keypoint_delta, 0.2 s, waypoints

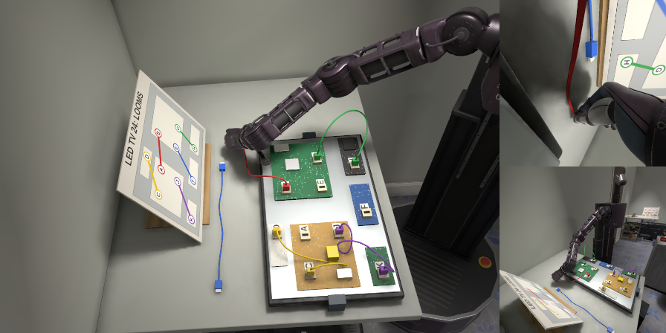R -91 1024 929, 17 65 74, -97 24 1, 0, tips 13 36 105, 15 45 106, 5 38 53, -9 36 47, -19 35 42. Base. Camera 1040, -5 78 63, 100 6 0

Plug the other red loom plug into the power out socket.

R499488498505499501496501501t501512496i501487495m500500500r500500500l501500501 B500500500
